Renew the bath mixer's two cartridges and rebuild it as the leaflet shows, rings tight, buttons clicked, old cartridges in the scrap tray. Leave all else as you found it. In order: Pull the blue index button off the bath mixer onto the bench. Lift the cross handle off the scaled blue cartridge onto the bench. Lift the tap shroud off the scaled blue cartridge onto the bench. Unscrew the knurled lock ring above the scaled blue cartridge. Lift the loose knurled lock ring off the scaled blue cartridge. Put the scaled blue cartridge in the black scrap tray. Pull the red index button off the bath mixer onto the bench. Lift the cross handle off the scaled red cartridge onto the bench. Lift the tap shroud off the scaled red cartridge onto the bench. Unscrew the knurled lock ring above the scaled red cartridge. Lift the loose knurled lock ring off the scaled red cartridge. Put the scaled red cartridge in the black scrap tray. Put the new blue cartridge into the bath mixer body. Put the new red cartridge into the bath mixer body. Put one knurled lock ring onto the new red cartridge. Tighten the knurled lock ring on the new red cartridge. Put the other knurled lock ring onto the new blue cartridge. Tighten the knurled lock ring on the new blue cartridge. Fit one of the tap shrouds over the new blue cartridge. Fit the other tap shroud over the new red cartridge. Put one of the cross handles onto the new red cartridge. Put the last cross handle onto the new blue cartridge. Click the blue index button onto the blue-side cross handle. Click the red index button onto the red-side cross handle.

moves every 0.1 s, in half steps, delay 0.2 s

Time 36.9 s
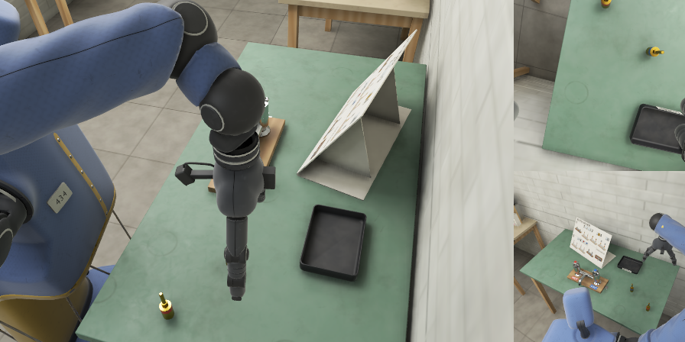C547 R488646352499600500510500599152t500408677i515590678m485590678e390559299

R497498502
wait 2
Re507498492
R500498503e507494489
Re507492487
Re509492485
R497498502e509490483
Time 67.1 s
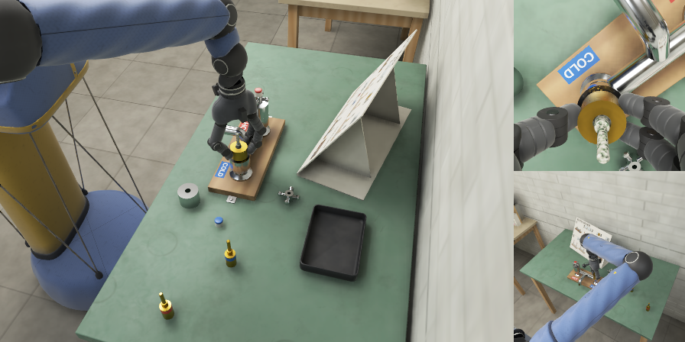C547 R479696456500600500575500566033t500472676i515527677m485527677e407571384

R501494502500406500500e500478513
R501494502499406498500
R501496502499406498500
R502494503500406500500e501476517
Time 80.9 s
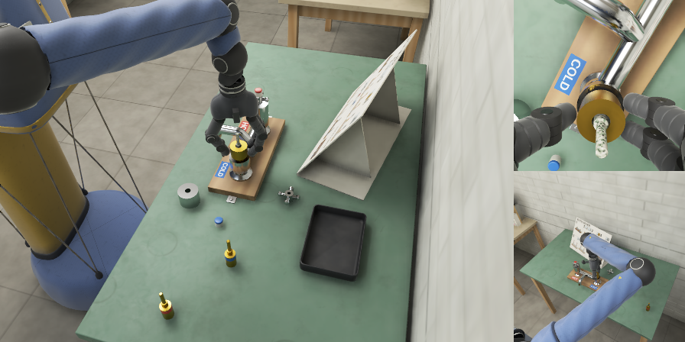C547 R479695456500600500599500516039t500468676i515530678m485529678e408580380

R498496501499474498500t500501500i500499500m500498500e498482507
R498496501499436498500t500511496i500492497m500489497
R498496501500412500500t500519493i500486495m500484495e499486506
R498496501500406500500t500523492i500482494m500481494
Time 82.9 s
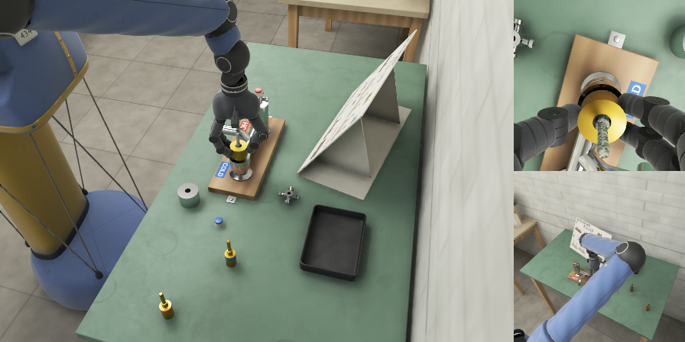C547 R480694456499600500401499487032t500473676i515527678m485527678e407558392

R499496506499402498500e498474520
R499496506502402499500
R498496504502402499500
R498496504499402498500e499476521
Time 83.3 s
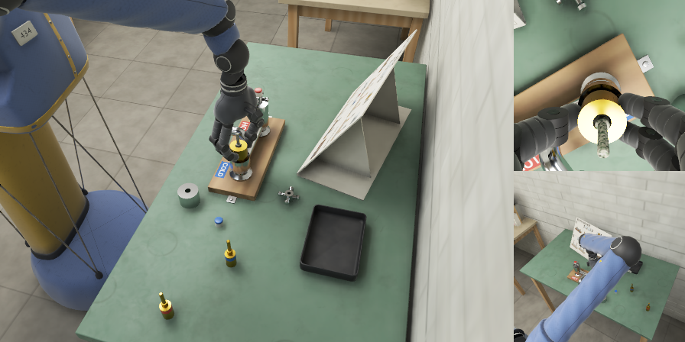C547 R480694457499600500436500423032t500473676i515527678m485527678e407553397

R498496504499402498500
R498496504500402500500e497474522
R498496504500402500500
R498496504502422499500
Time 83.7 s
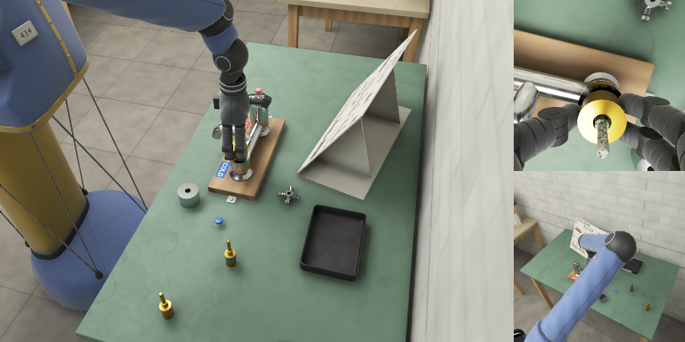C547 R479694457499600500507500400032t500472676i515527678m485527678e406546403

R500496503502460499500
hold
R501496504
hold
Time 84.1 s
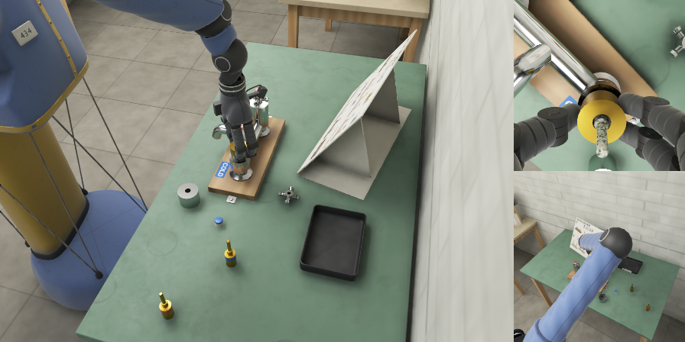C547 R479694457500600500542500409032t500472676i515527678m485527678e406544405

Rt500513495i500489497m500488496
Rt500501500i500499500m500499500e504512492
R501496504500502500500t500499500i500501500m500501500e505520483
R499496506500504500500t500498500i500503500m500502500e504524479
R499498506500522500500t500497500i500503500m500503500e504538466
R500498503500560500500t500495500i500505500m500505500
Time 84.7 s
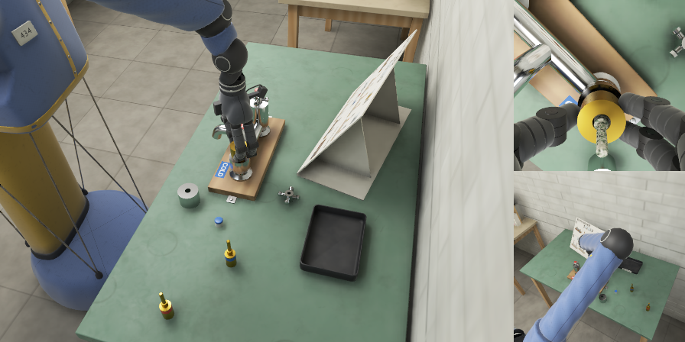C547 R479694457500600500542500409036t500470676i515529678m485529678e406546402

R498498501500590500500
R500498503500598500500m500503499
R500498503500598500500m500501500
R501498502500598500500e505530481
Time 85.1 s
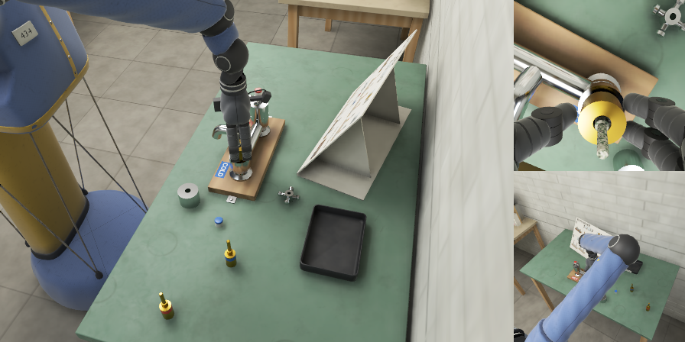C547 R480694457500600500493500400046t500465676i515533678m485534678e406554395

R501496502500598500500
R498498501500596500500
R500498500500596500500e503528482
R500498500500598500500
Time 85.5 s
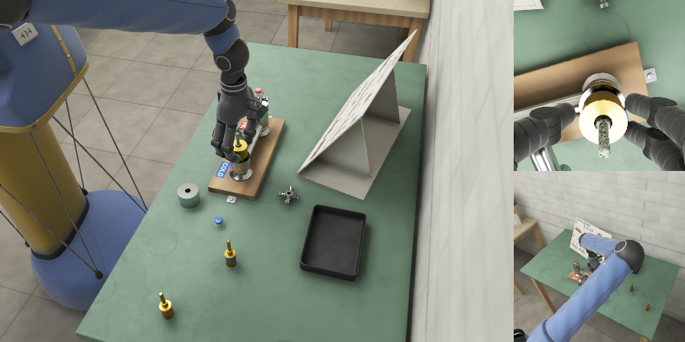C547 R480694457500600500427500432047t500465676i515534678m485535678e407560391

R498498501500598500500
R498498501500596500500e503526485
R497498500500594500500
R498496501500594500500
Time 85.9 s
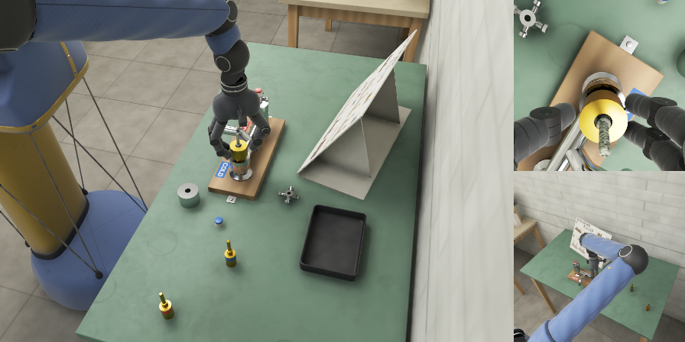C547 R480694456500600500400500501047t500465676i515534678m485535678e407566387

R496498501500594500500e503528488
R497498500500592500500
R498496501500592500500e501522489
R497498502501594502500
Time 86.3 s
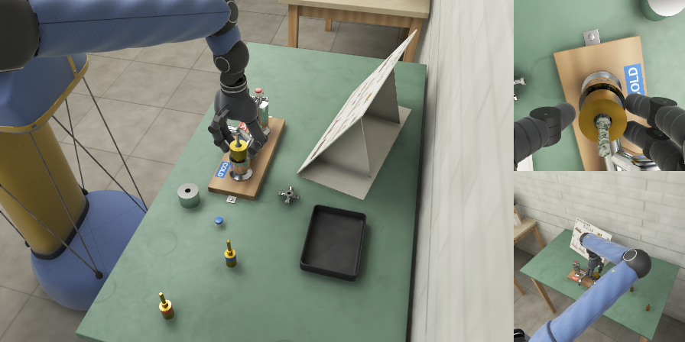C547 R480694456500600500426500567047t500465676i515534678m485535678e407571384

R494498502501594502500e503524490
R496498501500592500500
R497496502500592500500e503524490
R495498504500594500500
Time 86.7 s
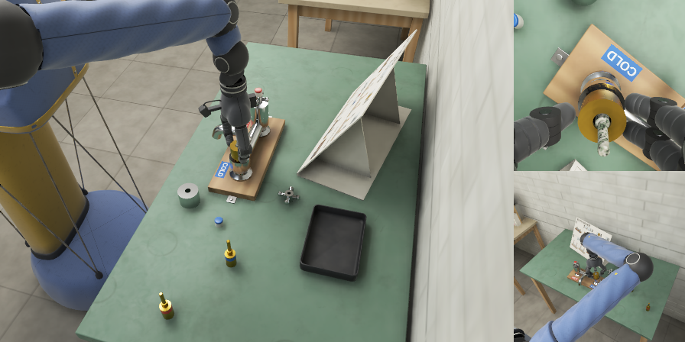C547 R480694455500600500488500599047t500465676i515534678m485535678e407575382

R498498504500594500500e502520493
R497498502500592500500
R495496504500592500500
R495498504500594500500e502520493
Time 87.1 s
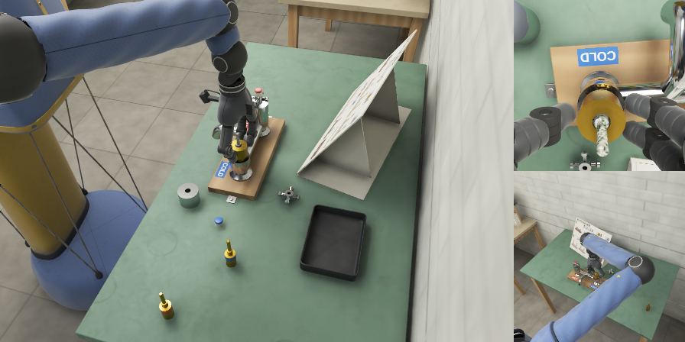C547 R480694456500600500557500582047t500465676i515534678m485535678e408579381

R498498504500594500500
R499496506500578500500
R498498504500540500500
R498496504500510500500
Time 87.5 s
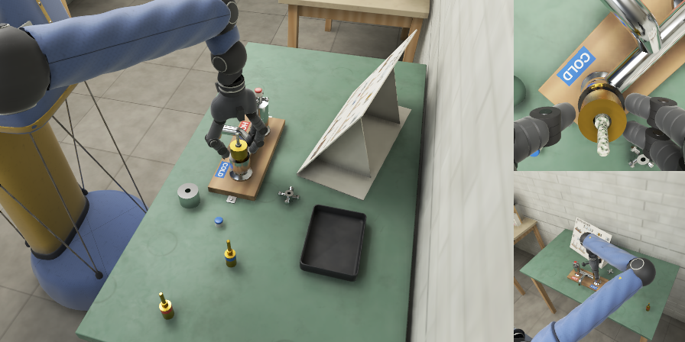C547 R479694456500600500597500526047t500465676i515534678m485535678e408583379

R497496502
hold
Rt500505500i500493500m500493500e499498498
R500498503i500490500m500489500e498484504
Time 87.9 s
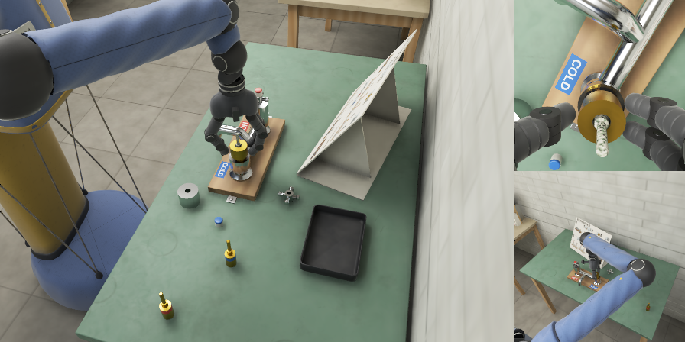C547 R479694456500600500599500515047t500465676i515534678m485535678e408584379

R500498503500498500500t500505500i500495500m500494500e498484504
Rt500501500i500501500m500499500e498484504
R497496502500484500500t500508498i500494498m500494498e497482505
R498496501500448500500t500518494i500485495m500485495
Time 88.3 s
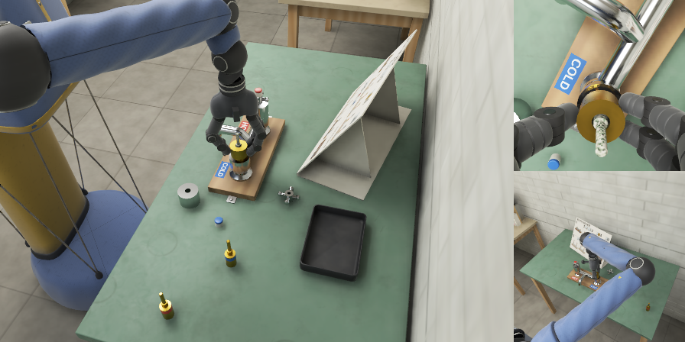C547 R479694456500600500599500516037t500469677i515529678m485529679e408580381

R498498501500418500500t500520493i500483495m500483494e498486504
R498496501500408500500
R500496500499406498500t500522492i500482494m500482494e498484507
R500496500499406498500t500525490i500480493m500479493
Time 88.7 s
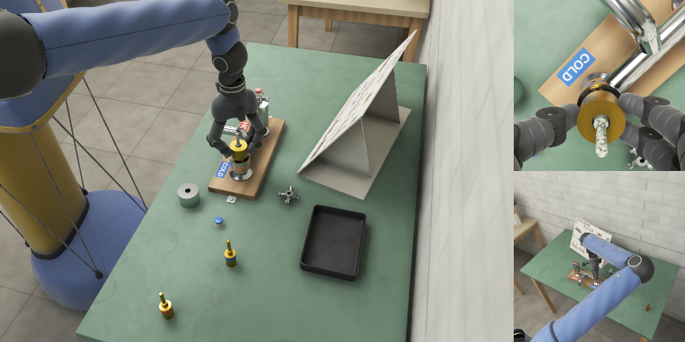C547 R479694456500600500582500557034t500471676i515527678m485527678e408575382

R501496502500406500500e499482508
R501496502500408500500
R501496502499412498500e502498503
R501496502499412498500
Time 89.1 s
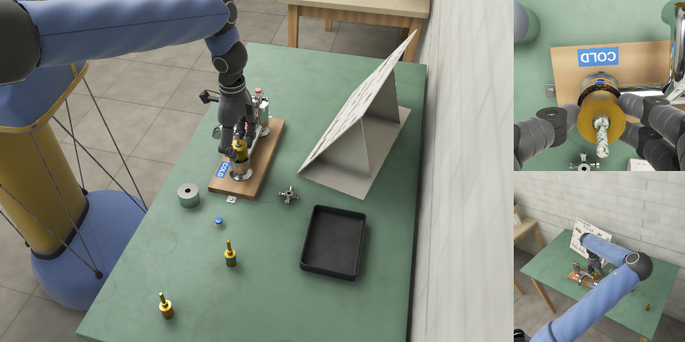C547 R480694456500600501524500597033t500471676i515527677m485527678e407571384

R501496502499410498500
R502496503499410498500
R502494503497408500500e501480514
R502494503497406500500
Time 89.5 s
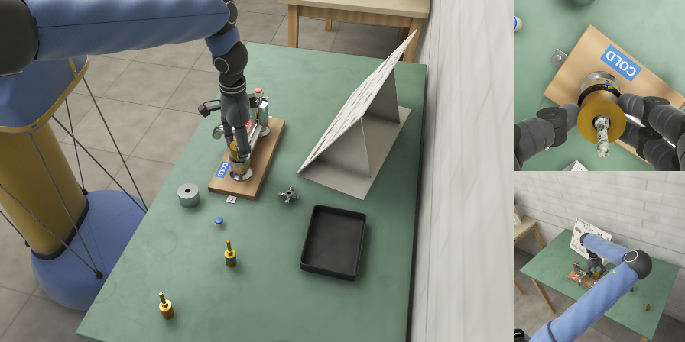C547 R480694456500600501456500590033t500471676i515527677m485527678e407569385

R501496504499406498500e501478514
R501496504500406500500
R501494504499406498500e500478516
R501494504499406498500
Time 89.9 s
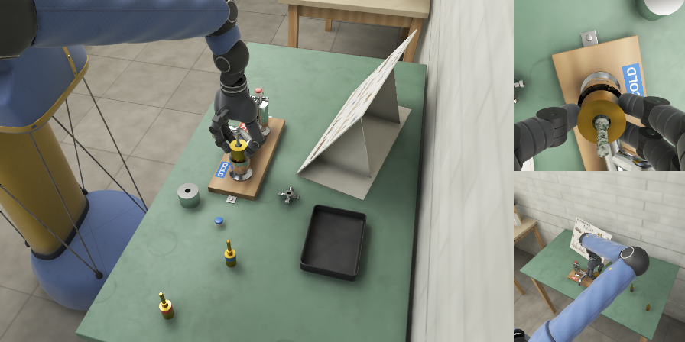C547 R480694456500600500408500539033t500471676i515527677m485527678e407564389

R499494506499404498500e500478516
R499496506499402498500
R499496506500402497500e498476517
R499494506502402499500
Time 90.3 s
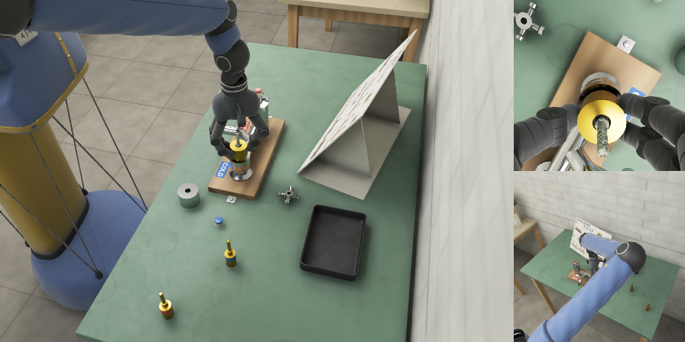C547 R480694456499600500406499467033t500472676i515527677m485527678e407558393

R499496506500402500500
R499494506499402498500e499476521
R499494506500404497500
R498496504502404499500e498476520
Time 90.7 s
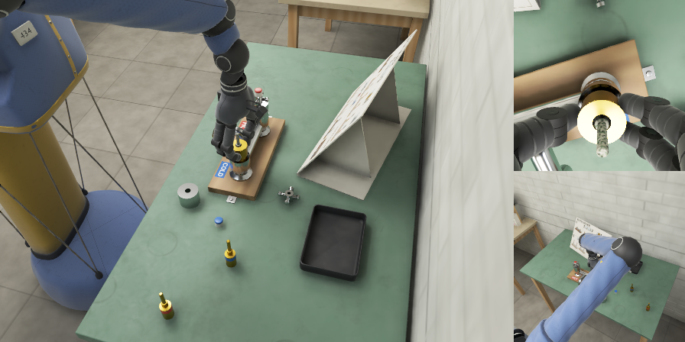C547 R480694457499600500454499411033t500472676i515527677m485527678e406552398

R498496504500402500500
R497494505499408498500
R498490504500444500500e498494504
R498488504500482500500e497510487
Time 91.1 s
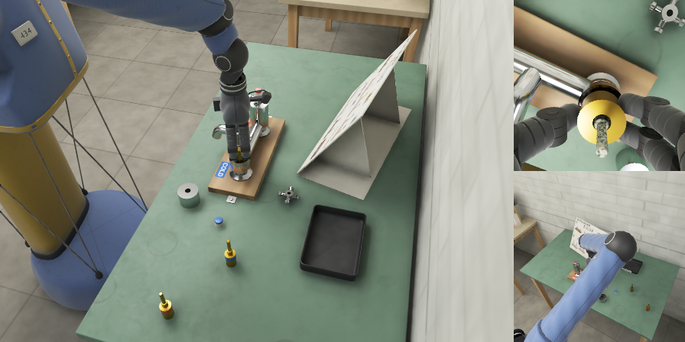C547 R480694457500600500527500404033t500472676i515527677m485527678e406546403

hold
R498496501
hold
R498496504500500500500
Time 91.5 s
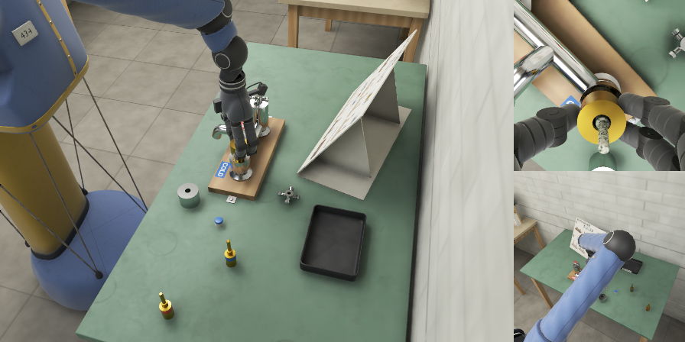C547 R480693457500600500542500409033t500472676i515527677m485527678e405546401

R497494502
R497480502500504500500e497514480
R497462502500514500500e491526463
R498440501500542500500e488548443
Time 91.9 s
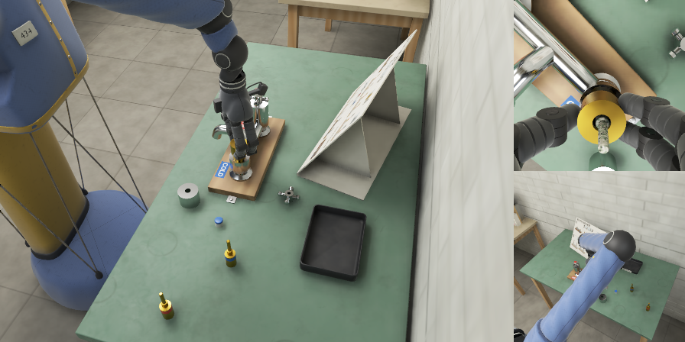C547 R479692457500600500542500409033t500472676i515527677m485527678e405547400

R498422501500568500500e488550443
R498418501500578500500
R501422502500578500500
R507446487500572503500
